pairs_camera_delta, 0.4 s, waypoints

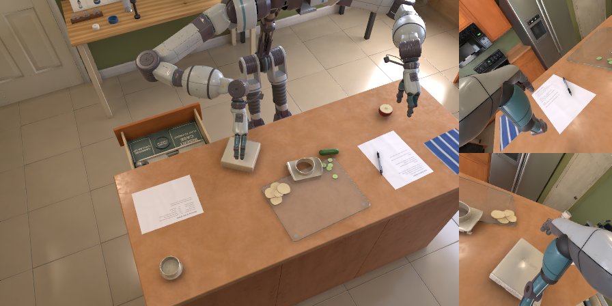R 61 -49 1777, 7 64 77, -14 77 -63, 119, tips 21 -40 134, 30 156 135, 6 156 135. L 797 -212 1758, 6 73 68, -11 -67 73, 58, tips 21 -5 153, 21 -111 154, 8 -54 93. Base. Camera 1681, -5 -60 -79

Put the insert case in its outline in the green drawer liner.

R: position x=-11 y=+2 z=+24 rotation rx=+3.4 ry=+4.0 rz=+7.1 grip=-1 thumb thumb_x=+0 thumb_y=+0 thumb_z=+0 | L: position x=-1 y=-1 z=-1 rotation rx=-0.2 ry=+0.6 rz=-0.1 grip=+1 thumb thumb_x=+0 thumb_y=+0 thumb_z=+0 index index_x=+0 index_y=+0 index_z=+0 middle middle_x=+0 middle_y=+0 middle_z=+0 | base forward=+0 left=+0 turn_left=+0.0
